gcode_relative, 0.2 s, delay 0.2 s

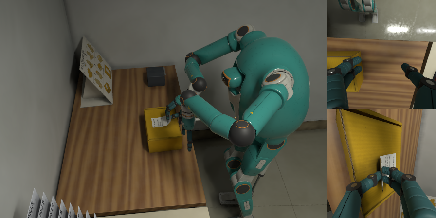R 453 -3 118, 64 5 -77, 76 5 64, 0, tips 0 -7 145, 12 7 147, -12 7 147. L 389 230 167, 0 0 -100, -1 100 0, 90, tips 0 54 146, 12 -53 146, -12 -53 147. Base. Camera 548 1348 1238, -4 -78 -62, -100 7 -3

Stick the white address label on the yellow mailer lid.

T1 G91 G1 X3.7 Y0.0 Z-0.6 A-0.7 B8.4 C-0.1 S1.0
T1 M100 (thumb) 0.0 -2.3 0.1
T1 M100 (index) 0.0 2.2 0.1
T1 M100 (middle) 0.0 2.2 0.1
T2 G91 G1 X0.0 Y0.0 Z0.0 A0.0 B0.0 C0.0 S90.2
